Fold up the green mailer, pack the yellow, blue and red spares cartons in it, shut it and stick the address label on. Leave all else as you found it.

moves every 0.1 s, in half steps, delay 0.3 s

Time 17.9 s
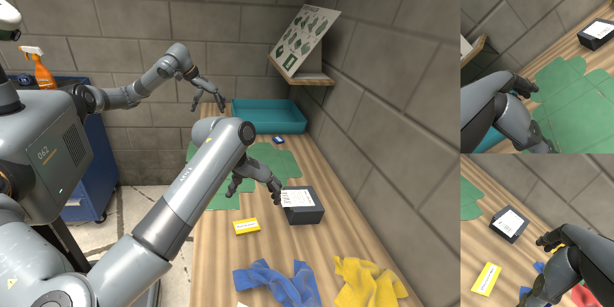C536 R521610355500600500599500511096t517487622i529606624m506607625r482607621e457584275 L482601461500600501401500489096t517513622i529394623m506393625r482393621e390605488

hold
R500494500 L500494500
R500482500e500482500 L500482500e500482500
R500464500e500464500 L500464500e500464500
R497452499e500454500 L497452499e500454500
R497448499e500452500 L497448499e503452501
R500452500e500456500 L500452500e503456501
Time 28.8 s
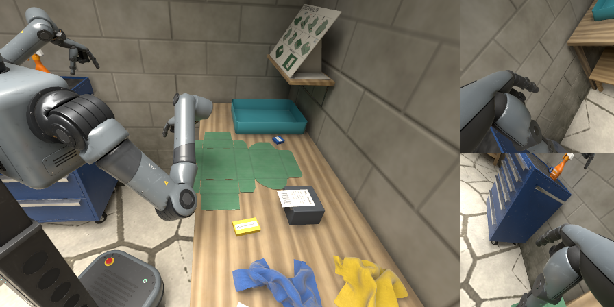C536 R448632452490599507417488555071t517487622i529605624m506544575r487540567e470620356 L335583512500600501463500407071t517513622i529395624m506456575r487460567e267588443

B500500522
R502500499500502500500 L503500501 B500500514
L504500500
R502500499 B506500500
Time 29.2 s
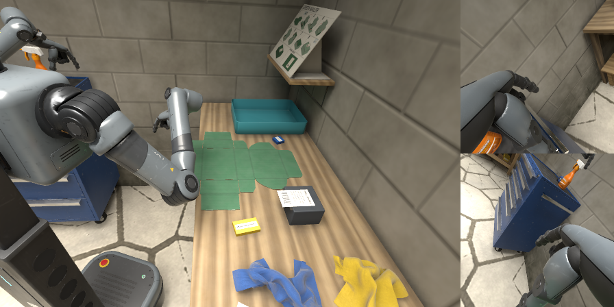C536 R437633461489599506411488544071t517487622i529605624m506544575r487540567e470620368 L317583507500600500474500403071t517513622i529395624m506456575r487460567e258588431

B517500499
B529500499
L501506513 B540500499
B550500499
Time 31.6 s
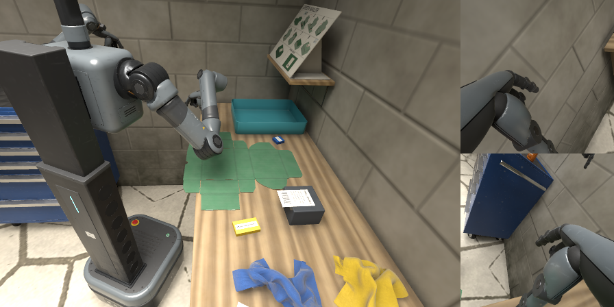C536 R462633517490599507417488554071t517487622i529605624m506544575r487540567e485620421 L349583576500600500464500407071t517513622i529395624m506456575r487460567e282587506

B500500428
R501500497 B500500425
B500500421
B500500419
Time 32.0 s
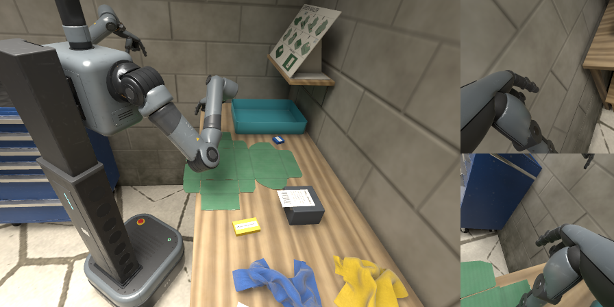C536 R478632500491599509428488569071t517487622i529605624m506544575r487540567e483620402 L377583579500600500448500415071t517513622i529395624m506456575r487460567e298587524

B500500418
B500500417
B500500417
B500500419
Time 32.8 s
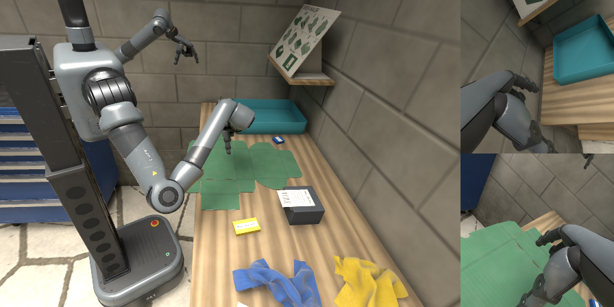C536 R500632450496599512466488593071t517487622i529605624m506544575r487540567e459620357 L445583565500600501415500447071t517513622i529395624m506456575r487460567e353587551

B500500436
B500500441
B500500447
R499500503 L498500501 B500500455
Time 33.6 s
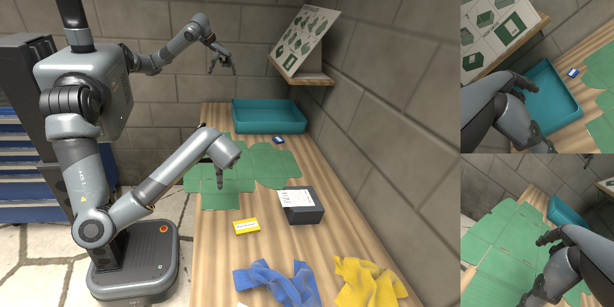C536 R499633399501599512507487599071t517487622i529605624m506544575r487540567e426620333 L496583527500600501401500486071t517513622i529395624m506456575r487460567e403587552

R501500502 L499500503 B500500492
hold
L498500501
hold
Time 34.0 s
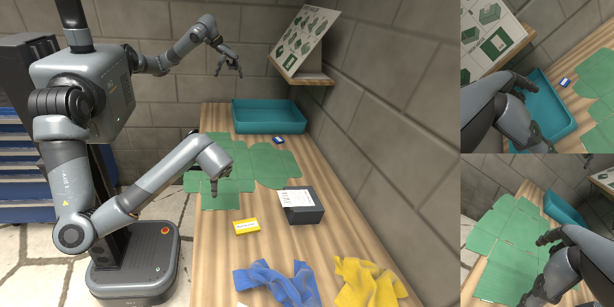C536 R497633391502599512515488598071t517487622i529605624m506544575r487540567e419620330 L503583519500600501400500493071t517513622i529395624m506456575r487460567e412587551

hold
R500510500t500501500i500497501 L500524476499512498500t500499500i500503501
R500520500t500506502i499488502 L500548452498524495500t500494502i499512502
R500524500t500512502i499484499 L502558445498528495500t500488502i498516499
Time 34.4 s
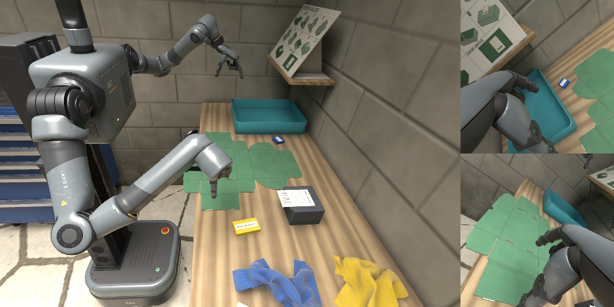C536 R497633390502599512515488598071t517487622i529605624m506544575r487540567e419620329 L503583518500600501400500494071t517513622i529395624m506456575r487460567e412587550

R500524500t500514501i499487496 L502558445498530495500t500486501i499513496
R498524501t500510499i499490490 L502558445496530495500t500490499i499510490
R498524501t500508494i500495493 L502556445496528495500t500492494i500505493
R500524500500498500500t500510488i500496493 L502556445497528493500t500490488i500504493
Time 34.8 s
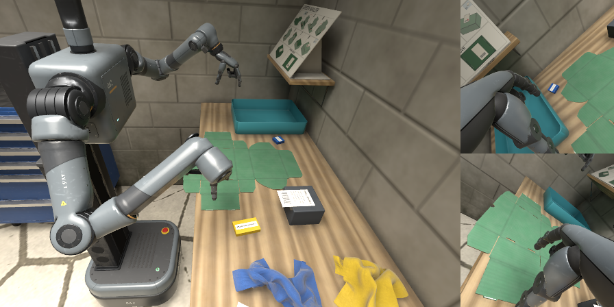C536 R497636390502599512515488598058t517493624i528593625m506544575r487540567e418620330 L503592510503600499400503508058t517507624i528407625m506456575r487460567e410593549

R500522500t500504493i500497495 L504556444497528493500t500496493i500503495
R500522500t500503493 L502556445496528495500t500497493
R499524498t500501500i500498499 L504556444496530495500t500499500i500503499m500500499
R499524498t500508499i499493498m500500497r500500498 L504556444495530493500t500492499i499507498m500500497r500500497
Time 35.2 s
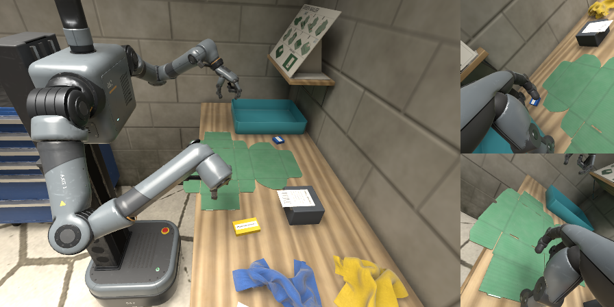C536 R497641391502599512514488598038t517508618i527582615m506544575r487540567e416621330 L504604497507600496405508530038t517492618i527418615m506456575r487460567e407599546

R500522500t500501500i500499500m500500499r500500499 L502556445495528493500t500499497i500499500m500499500r500500499
R500522500t500504498i500497499m500500499r500500499 L501558447498528495500m500500501r500500501
R499524498t500498497i501504501m500500501r500500501 L502556445498528495500
R499524498m500500501 L504556444495528493500i500499500r500500501
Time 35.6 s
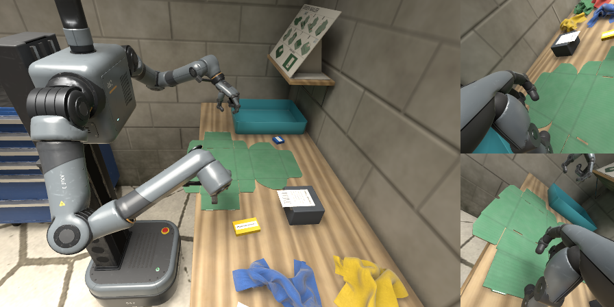C536 R496647390502599512514488598031t517513614i527578611m506544574r487540566e415622331 L505617485509599492414512550031t517487614i527423611m506456574r487460566e407604543

R500522500 L503556446495528493500
R500524500 L502560451498526495500
R499524498 L503566457498522495500
R500522500 L502572471497516497500
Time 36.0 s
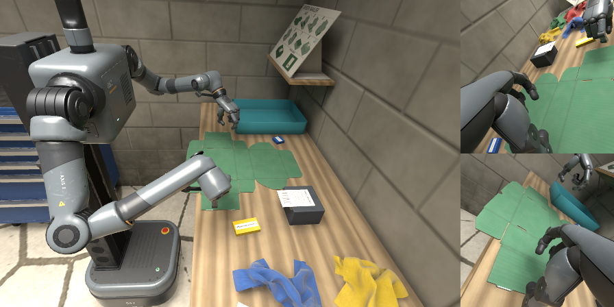C536 R496652390502599512514488598031t517514611i527579612m506544574r487540566e414622331 L505629472511599487428517567033t517488610i527420612m506456575r487460567e408609539

R500522500 L499576483497510499500
R499524498 L499580494
R498522496 L500578500
R501516497 L500556500
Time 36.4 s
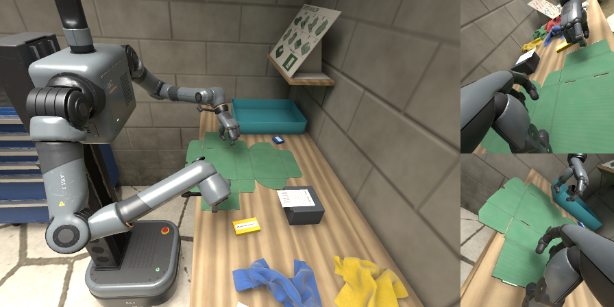C536 R496657390502599512514488598032t517513610i527580612m506544575r487540567e413623332 L505644463512598484441520578033t517488610i527420612m506456575r487460567e410613535

R502508499 L500530500
R500504500 L500520500
R500504500 L500516500
R500504500 L498510501
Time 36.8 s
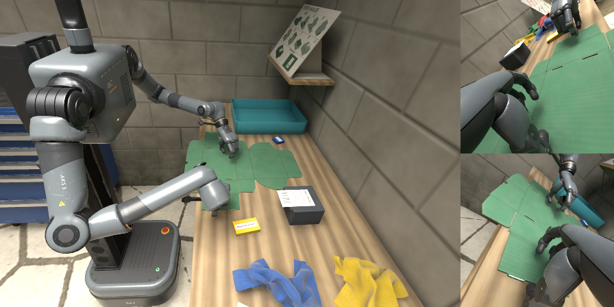C536 R496662389501599512514488598032t517513610i527580612m506544575r487540567e412623332 L505660462512598483443521579033t517488610i527420612m506456575r487460567e409616532

R500502500 L500510500t500500501
hold
R502500499
Lt500501502
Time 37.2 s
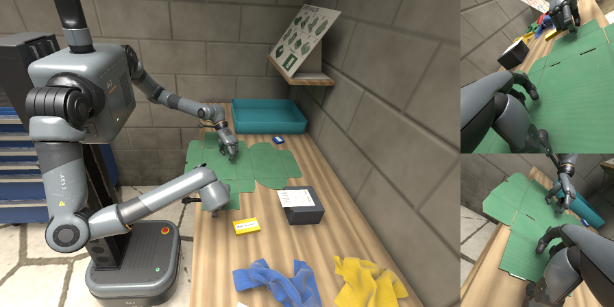C536 R496663389502599512514488598032t517513610i527580612m506544575r487540567e412623333 L505662462512598483443521579032t517487609i527420612m506456575r487460567e409617531

hold
Lt499501502
R504500498
hold
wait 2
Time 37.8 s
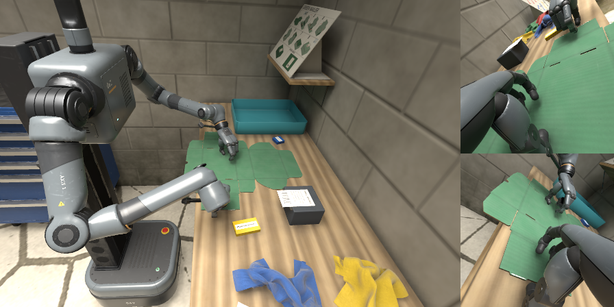C536 R496663389502599512514488598032t517513610i527580612m506544575r487540567e412623333 L505662462512598484443520579032t517487610i527420612m506456575r487460567e409617531

R501504502 Lt499501502
R501508502
hold
hold
R503502507500498500500
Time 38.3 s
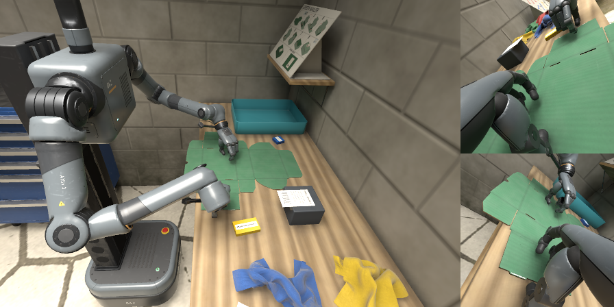C536 R496663389502599512514488598032t517513610i527580612m506544575r487540567e412623333 L505662462512598484443520579033t517487610i527420612m506456575r487460567e409617531

R502500514t500499500
R501500517 Lt500502502
R500498515
R500492511
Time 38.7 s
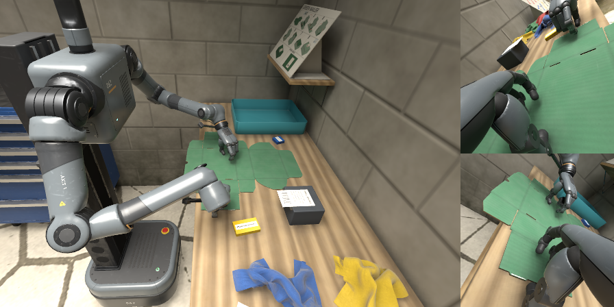C536 R497663390502599512513488598032t517513610i527580612m506544575r487540567e412623333 L505662462512598484443520579033t517487610i527420612m506456575r487460567e409617531

R501486506e501504506
R501482506t500502500
R501480508
R502480510
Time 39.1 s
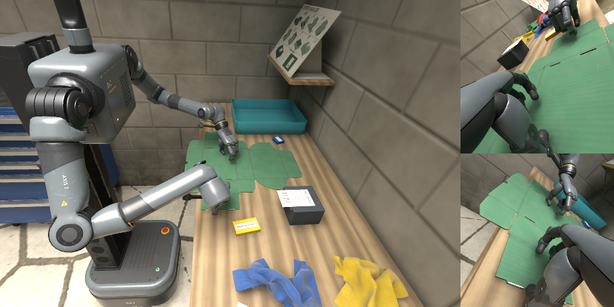C536 R496662393502599512513488598034t517511610i527580612m506544575r487540567e413624334 L506662462512598484443520579033t517488610i527420612m506456575r487460567e409617531

R500480511t501503499 Lt499501502
R501482513
R502482514t501504498
R502482514
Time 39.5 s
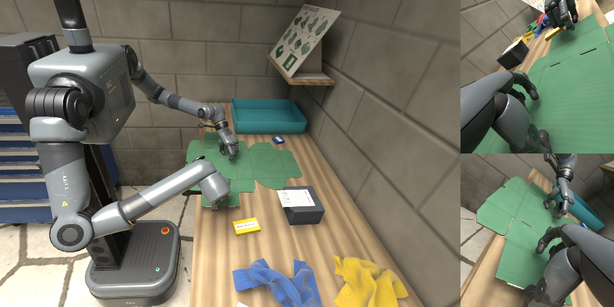C536 R496658393502599512513488598034t516510611i527580612m506544575r487540567e413624334 L506662461512598484443520579033t517488610i527420612m506456575r487460567e409617531

R501480513t500499500
R501478517
R500476524
R500476529
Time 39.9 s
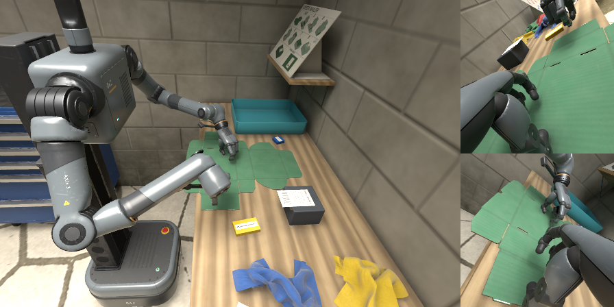C536 R496654396502599512513488598031t517514609i527580612m506544575r487540567e415624334 L505662462512598484443520579032t517487611i527420612m506456575r487460567e409617531

R499480531
R499484533 Lt500502501
R500488535
R500492539
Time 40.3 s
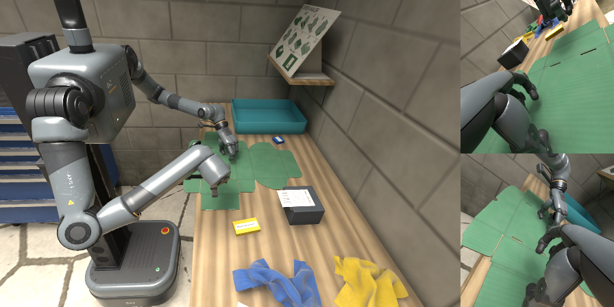C536 R496648401502599512513488598033t517512610i527580612m506544575r487540567e417624335 L505662462512598484443520579032t517487611i527420612m506456575r487460567e409617531

R499498542
R498502545 Lt500502502
R499504538
R502502499
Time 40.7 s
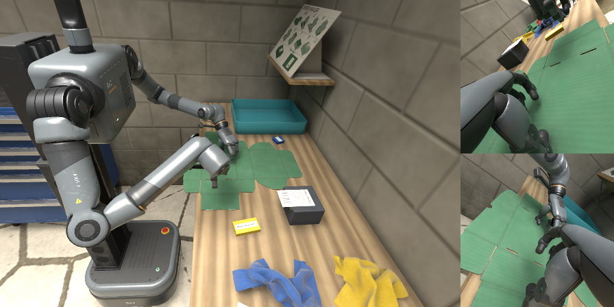C536 R495646410502599512513488598033t517512610i527580612m506544575r487540567e420625337 L506662462512598484443520579033t517487610i527420612m506456575r487460567e409617531

R506492458e485496487
R504472446 Lt499503502
R504456455
R503468477
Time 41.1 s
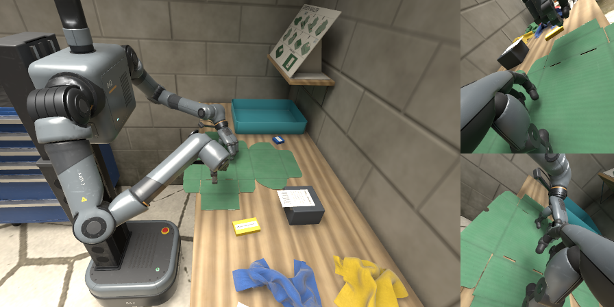C536 R495646413502599512513488598033t517512610i527580612m506544575r487540567e422625340 L506662462512598484443520579032t518487610i527420612m506456575r487460567e409617531

R503488497
hold
hold
R502502499
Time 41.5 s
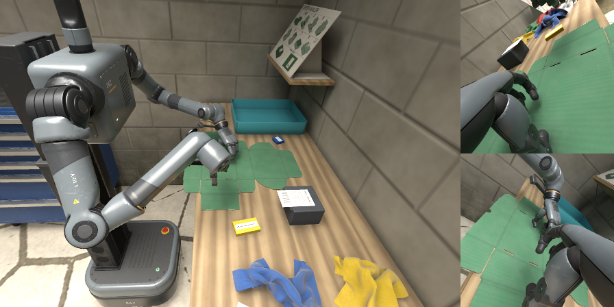C536 R495639405502599512513487598033t517512610i527580612m506544575r487540567e421623336 L506662462512598484443520579033t517488610i527420612m506456575r487460567e409616531

hold
R502502499 Lt499502501
hold
R502502499
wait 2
R503528477
R505556452
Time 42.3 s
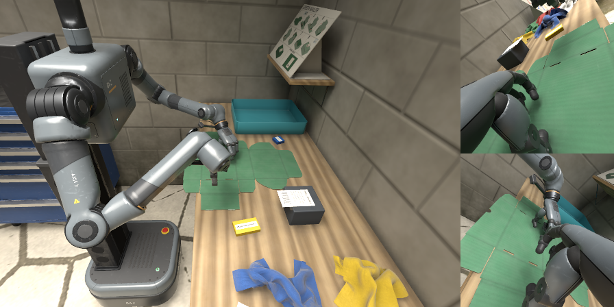C536 R495639405502599512513488598033t517512610i527580612m506544575r487540567e421623336 L506662462512598484443520579033t517487610i527420612m506456575r487460567e409617531

R503566442
R503566446500502500500
R504572459
R504574474 Lt500502502
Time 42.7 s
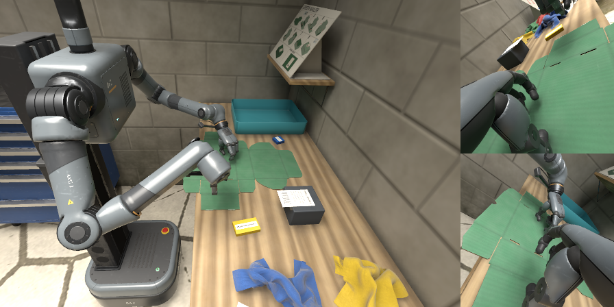C536 R496647398502599512513488598033t517512610i527580612m506544575r487540567e417623334 L505662462512598484443520579033t517487610i527420612m506456575r487460567e409617531

R501552488
R502524499
R501506508
R501502513
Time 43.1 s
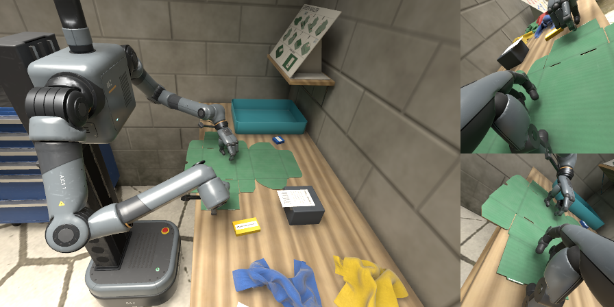C536 R496662390502599512514488598033t517512610i527580612m506544575r487540567e412623333 L506662462512598484443520579033t517488610i527420612m506456575r487460567e409617531

R500502515
R500502515
R500502511t500500501
hold
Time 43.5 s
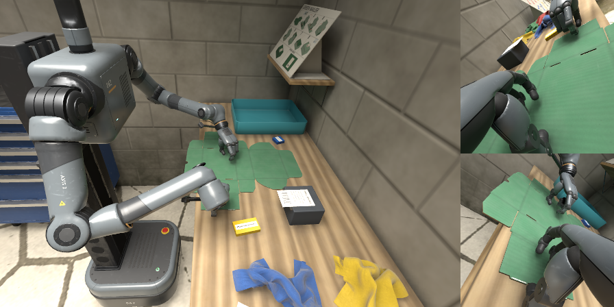C536 R496663391502599512514488598033t517512610i527580612m506544575r487540567e412624333 L506662462512598484443520579033t517488610i527420612m506456575r487460567e409616531

hold
R501504508 Lt500502502
R500504511
R501504513t500502500e500508511
R500504515
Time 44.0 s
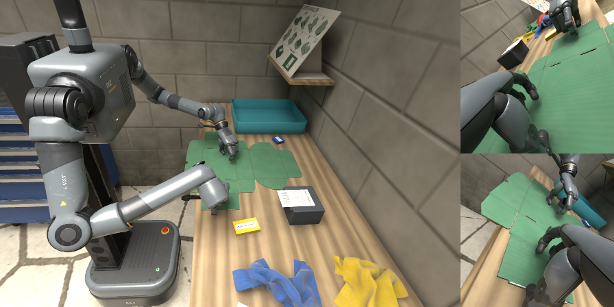C536 R496663392502599512514488598033t517512610i527580612m506544575r487540567e412624334 L506662461512598484443520579033t517488610i527420612m506456575r487460567e409616531

hold
R500504511t501503500
Rt501504500 L498512501
Lt501501502
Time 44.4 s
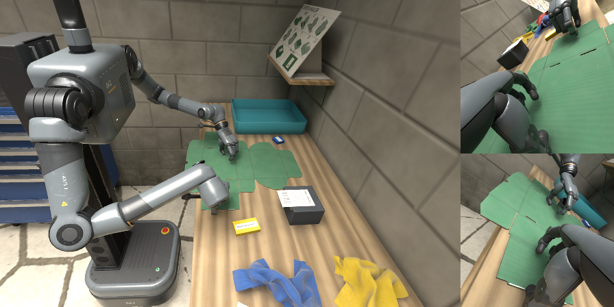C536 R496663393502599511514489598034t517511611i527580612m506544575r487540567e412625335 L505662461512598484443520580033t517488610i527420612m506456575r487460567e409617531

Rt501504499
R499498507
R499492507t501505499
R501488508 Lt502502501
R501486508
R501484506
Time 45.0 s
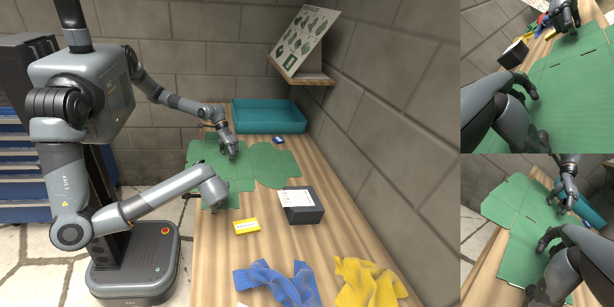C536 R496663394502599511514488598034t517511611i527580612m506544575r487540567e412625335 L505662462512598484443520580033t517488611i527420612m506456575r487460567e409617531

R501484506t501505498 Lt501501501
hold
L499510498
hold
